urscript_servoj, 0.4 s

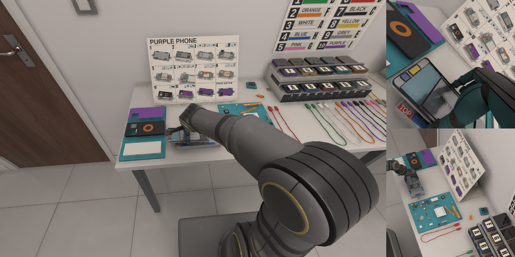R joints 0 -1 23 123 -29 27 45, 450 136 47, -1 0 -100, 100 0 -1, 50, tips 13 -3 105, 13 81 106, 5 38 53. Torso joints 386. Base. Head -5 48. Camera 18 152 557, 67 -6 -74, -9 -100 0
servoj([-0.0002, -0.0255, 0.3977, 2.1479, -0.5068, 0.4668, 0.7926])
rq_move(97)
set_thumb([0.013, -0.003, 0.105])
set_index([0.013, 0.081, 0.106])
set_middle([0.005, 0.038, 0.053])
set_torso([0.386])
set_base([0.000, 0.000, 0.0000])
set_head([-0.0863, 0.8380])

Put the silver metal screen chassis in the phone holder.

servoj([0.0536, -0.0355, 0.3156, 2.1932, -0.3930, 0.3878, 0.5847])
rq_move(145)
set_thumb([0.013, 0.006, 0.106])
set_index([0.013, 0.074, 0.107])
set_base([0.000, 0.000, -0.0003])
set_head([-0.0884, 0.8375])
